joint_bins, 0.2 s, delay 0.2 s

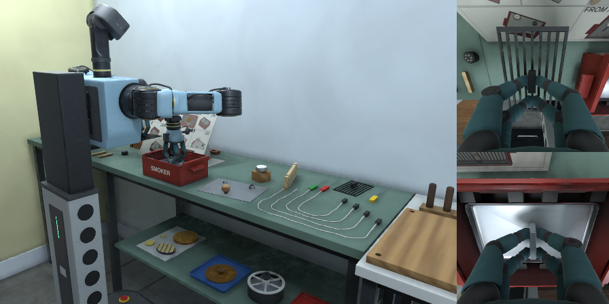R joints 89 34 -100 129 -98 83 3, 315 -64 71, 0 -1 -100, 5 -100 1, 3, tips 18 -9 130, 19 10 130, -19 10 130, -19 -9 130. L joints 114 66 -111 138 -84 83 -18, 334 202 139, 0 0 -100, 4 -100 0, 5, tips 19 9 130, 19 -12 130, -19 -5 130, -19 5 130. Torso joints 710. Base. Camera -628 -1204 502, 72 64 -26, 67 -75 1

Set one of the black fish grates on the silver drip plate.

128 128 128 128 128 128 128 0 128 128 128 128 128 128 128 128 128 128 128 128 128 128 128 128 128 128 128 0 128 128 128 128 128 128 128 128 128 128 128 128 128 128 128 128
